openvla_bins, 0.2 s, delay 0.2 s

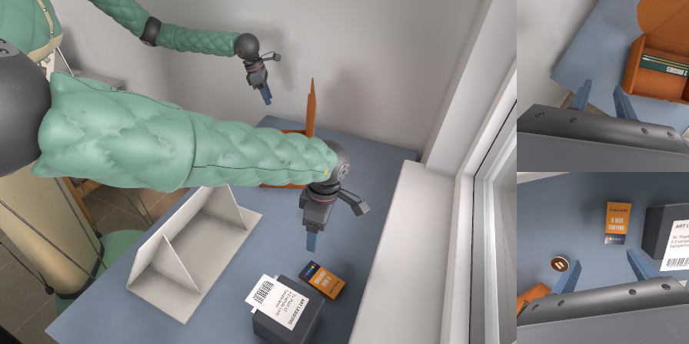R 140 142 719, 4 77 63, -42 59 -69, 83. L 39 -284 1175, 38 73 57, -11 64 -76, 41. Base. Camera 700, -4 -77 -64

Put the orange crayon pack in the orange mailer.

136 152 118 130 146 144 192 128 128 128 128 128 128 94 128 128 128
